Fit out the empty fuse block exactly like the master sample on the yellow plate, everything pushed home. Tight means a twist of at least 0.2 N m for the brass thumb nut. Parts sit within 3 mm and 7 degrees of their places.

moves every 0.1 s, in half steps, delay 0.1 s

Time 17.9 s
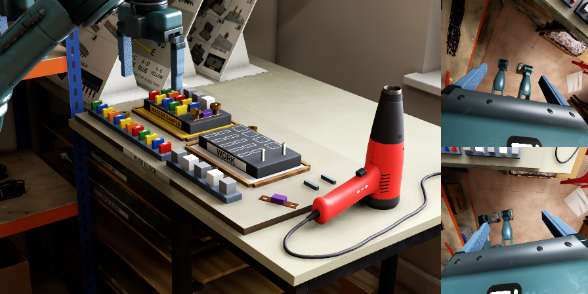C523 R471601560501600500579500438110e459546486 L400607619501600500578499437110e330565641

hold
B501500498
B503501491
B507502483
B510502474
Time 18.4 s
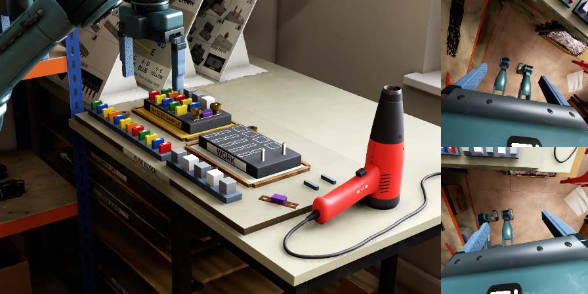C523 R472601558501600501577500437110e458546485 L401607619501600500577499436110e331565642

B513503466
B517503458
B520504451
B522504445
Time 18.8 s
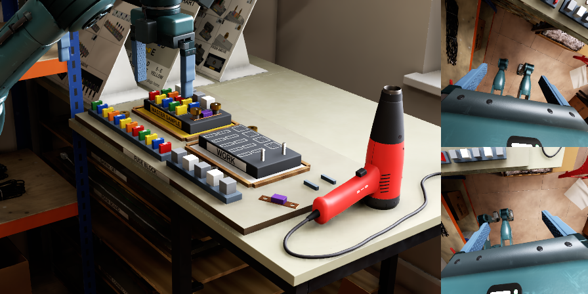C523 R478601550501600500570500428110e456546479 L415607618501600500569499428110e346565649

B524504440
B526505434
B528505429
B530505425
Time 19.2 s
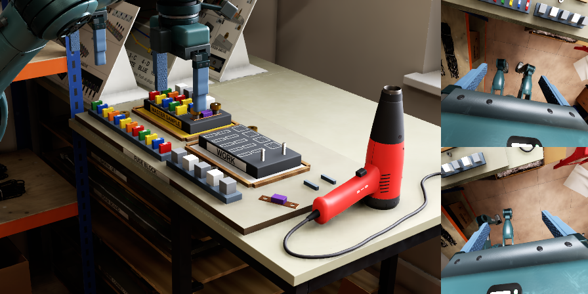C523 R486601532501600500552500415110e449546467 L440607613501600499551499414110e382565658

B531505422
B531505420
B532505420
B532505418
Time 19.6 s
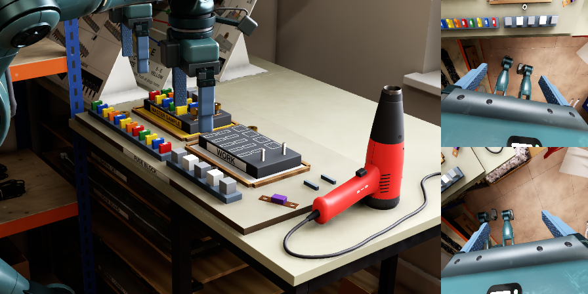C523 R491601511501600500530500405110e439546457 L465607600501600499529499404110e421565658

B532505420
B531505421
B530505425
B528505429
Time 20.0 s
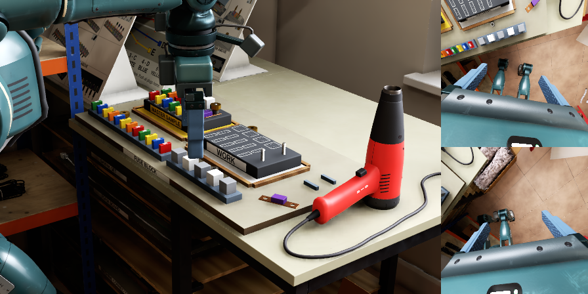C523 R490601489501600500506500400110e427546449 L487607582500600499505499400110e458565649

B526505433
B524505438
B522504444
B520504451
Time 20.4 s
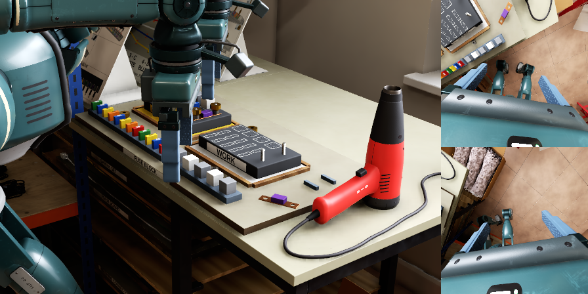C523 R486601472501600500487500401110e416546445 L501607564500600499485499401110e485565635

B517503457
B514503464
B510502473
B507502482
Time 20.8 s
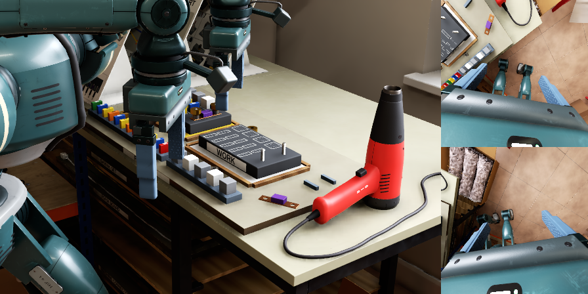C523 R482602463501600500476500403110e409546444 L507607552500600499474499403110e499565625

B504501490
hold
hold
hold
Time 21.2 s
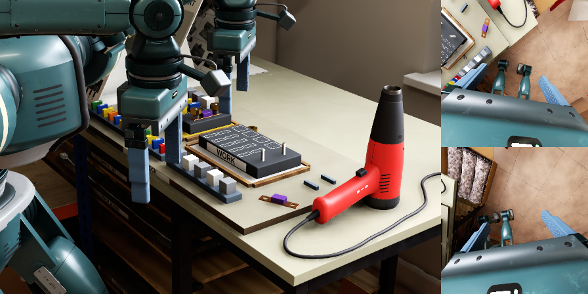C523 R481601461501600500474500403110e408546444 L508607550500600499473499404110e501565623

hold
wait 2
L497500497498500501500
L493502492495498504500
L488504485492494507500
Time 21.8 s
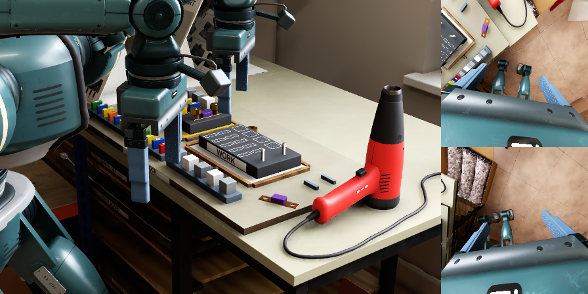C523 R481601461501600500474500403110e408546444 L507607550500600498473498404110e502566624

L483504479488492509500e501502502
L478504470484492513500e500500504
L472504466480490516500e500504506
L468502461477486519500e502508506
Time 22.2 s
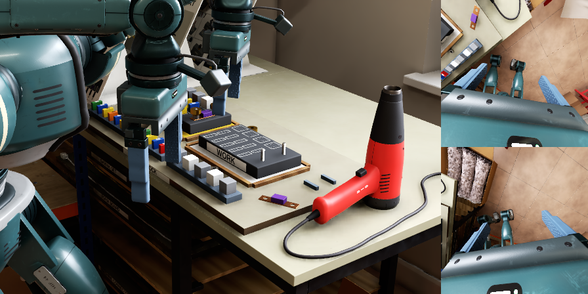C523 R481601461501600500474500403110e408546444 L504607545493599489478488403110e502566624

L463498454474482523500e502508506
L459492449474480527500e502508506
L456486446472476532500e504512505
L454478443471472537500e503510507
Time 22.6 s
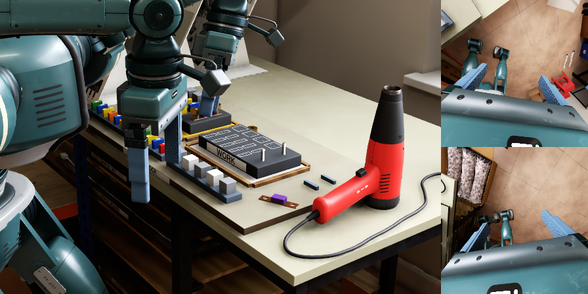C523 R481601461501600500474500403110e408546444 L495607534477592467497466406110e502568625

L454468441470470544500e503512507
L459460443471468548500e504514509
L465450443471464552500e504514509
L473442442473460558500e504516511
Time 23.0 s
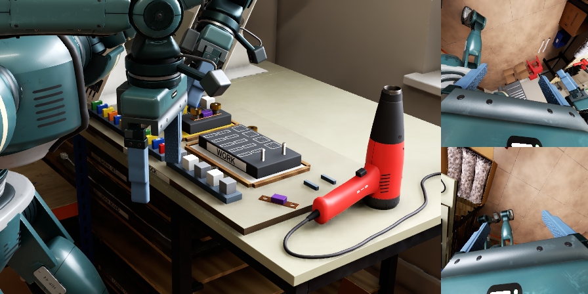C523 R481601461501600500474500403110e408546444 L486600523461574445528452417110e503570626

L483436444473458564500e504518511
L498432449475456568500e502518512
L513430456476454571500e502518512
L529432463478454575500e502518512
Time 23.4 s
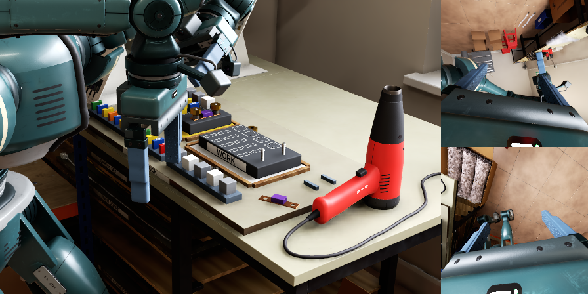C523 R481602461501600500474500403110e408546444 L482586511456540419573463442110e503573629

L547436471480452581500e502518512
L563446480483452584500
L577460489483452584500
L590474500486450585500
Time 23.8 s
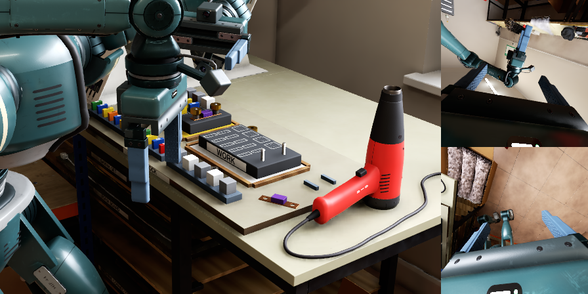C523 R481601461501600500474500403110e408546444 L492572504476504403597511476110e504577631

L601488510486448587500
L609502522484446587500
L614516535484444586500e501520515
L616524552486442585500e500518511
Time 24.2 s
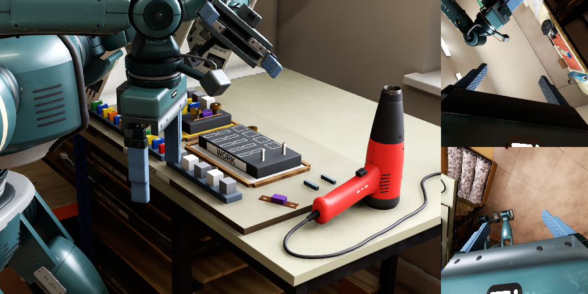C523 R481601461501600500474500403110e408546444 L517570507524490403564576508110e504581635

L611538564487440584500e499512513
L600552575487440582500e497508510
L581564582489440577500e497506514
L567576590492440578500e496504512
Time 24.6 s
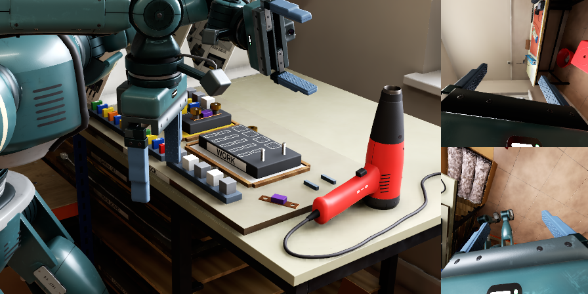C523 R481602461501600500474500403110e408546444 L540580522564511424499599513110e503583638

L549584595492438578500e498508511
L535592602490434581500
L524594607489432582500
L509588602489432577500
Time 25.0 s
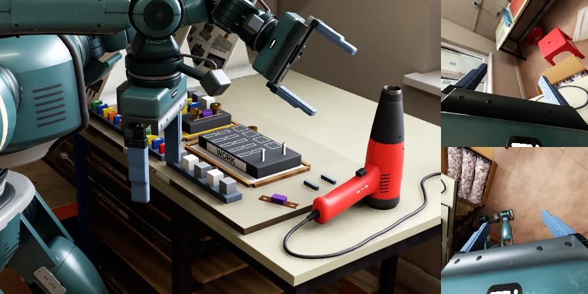C523 R481601461501600500474500403110e408546444 L550599544574551456439579490110e503586641

L494578595491434572500
L482570586492436568500
L474558577493440560500
L468544566497446555500
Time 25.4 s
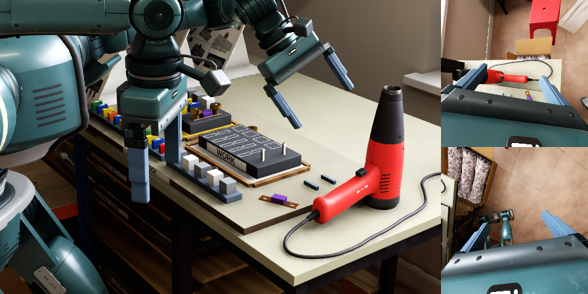C523 R481601461501600500474500403110e408546444 L548616564551584482422537449110e502589644

L463534559500450549500
L463526549501458542500
L465518542504464537500
L468512534503470531500
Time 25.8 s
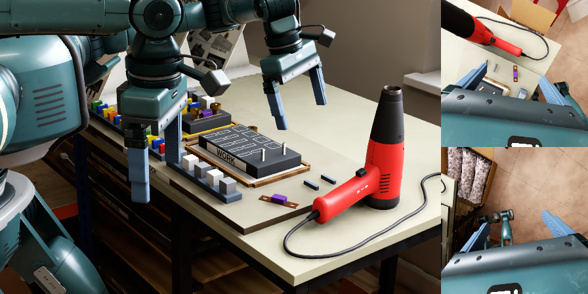C523 R481601461501600500474500403110e408546444 L540623575525597494435512425110e501590645

L474508527504474526500
L479504523504480522500
L484502515504488516500
L490502508502492510500
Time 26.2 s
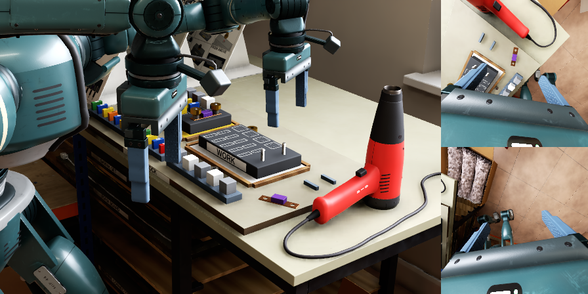C523 R481601461501600500474500403110e408546444 L534625582503600499450501413110e501591646

L495500504
hold
hold
hold
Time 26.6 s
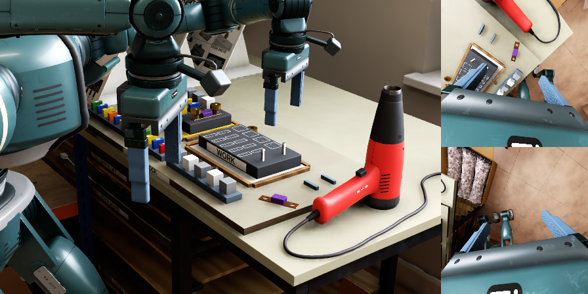C523 R481601461501600500474500403110e408546444 L533625583500600500452500412110e501591646

L500512500500500500460e500496500
L500530500500500500460e495494508
L499554503500500500460
L501572502500500500460
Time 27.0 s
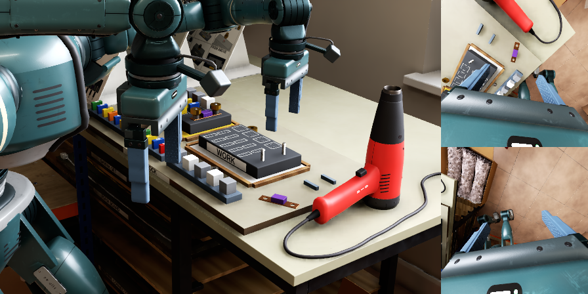C523 R481602461501600500474500403110e408546444 L533632583500600500452500412090e500592648

L500588500500500500460
L498596501502500499460
L498594501499500498460
L500588500499500498466
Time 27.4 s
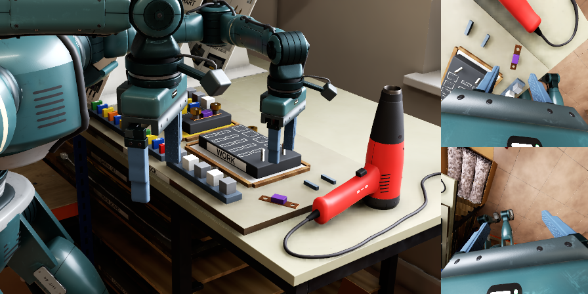C523 R481601461501600500474500403110e408546444 L533652583500600500452500412054e500601649

L500572500
L499558498
L500536500
L500522500
